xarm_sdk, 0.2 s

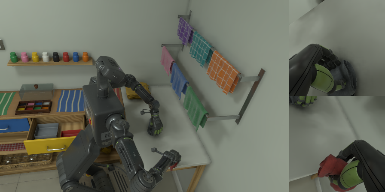R 355 -325 246, 8 4 -100, 84 54 9, 14, tips 14 26 125, 22 54 126, 4 56 126, -13 49 122, -28 50 109. L 402 -8 192, -1 23 -97, -5 97 23, 34, tips 15 -22 125, 21 -71 125, 4 -71 125, -13 -72 122, -28 -73 109. Base. Camera -252 -944 1383, 40 69 -60, 90 -43 10
right.set_servo_cartesian([354.5, -325.5, 245.7, 175.0, 0.2, 123.0])
right.set_gripper_position(124)
right.move_thumb(13.5, 25.7, 124.6)
right.move_index(21.5, 53.9, 126.1)
right.move_middle(3.7, 55.7, 125.6)
right.move_ring(-12.9, 48.9, 122.3)
right.move_little(-27.8, 49.6, 109.2)
left.set_servo_cartesian([402.3, -7.8, 192.2, 166.9, -0.2, -177.0])
left.set_gripper_position(298)
left.move_thumb(15.0, -22.3, 125.0)
left.move_index(21.0, -70.9, 125.2)
left.move_middle(3.9, -71.0, 125.2)
left.move_ring(-12.7, -71.7, 121.9)
left.move_little(-27.6, -73.5, 109.0)
base.move(0.0, 0.0, 0.0)

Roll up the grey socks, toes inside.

right.set_servo_cartesian([354.6, -325.6, 245.7, 175.0, 0.2, 123.0])
right.set_gripper_position(2)
right.move_thumb(14.9, 29.7, 123.7)
right.move_index(21.1, 52.0, 125.5)
right.move_middle(3.8, 54.2, 124.9)
right.move_ring(-12.4, 48.5, 121.2)
right.move_little(-27.6, 50.5, 109.2)
left.set_servo_cartesian([402.2, -7.6, 189.2, 166.9, -0.2, -177.0])
left.set_gripper_position(299)
left.move_thumb(15.1, -22.2, 125.1)
left.move_index(21.0, -71.0, 125.2)
left.move_middle(4.0, -70.2, 125.1)
left.move_little(-27.6, -73.7, 109.0)
base.move(-0.1, -0.1, 0.0)
